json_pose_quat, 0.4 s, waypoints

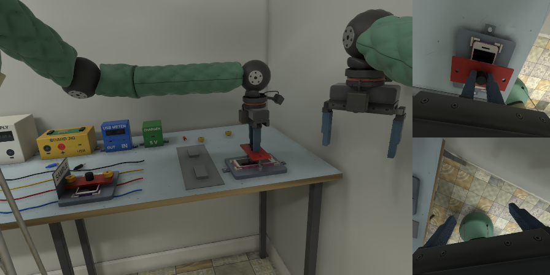R 700 -239 920, 0 0 -100, 0 -100 0, 110. L 784 58 832, 0 0 -100, -61 -79 0, 21. Base. Camera 113 -374 1131, 69 65 -32, 67 -74 -6
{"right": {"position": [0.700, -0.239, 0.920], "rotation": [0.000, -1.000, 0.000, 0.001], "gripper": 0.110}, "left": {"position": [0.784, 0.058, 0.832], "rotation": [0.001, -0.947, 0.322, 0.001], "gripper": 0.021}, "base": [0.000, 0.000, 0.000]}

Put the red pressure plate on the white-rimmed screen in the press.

{"left": {"position": [0.784, 0.058, 0.830], "rotation": [0.001, -0.947, 0.322, 0.000], "gripper": 0.000}}
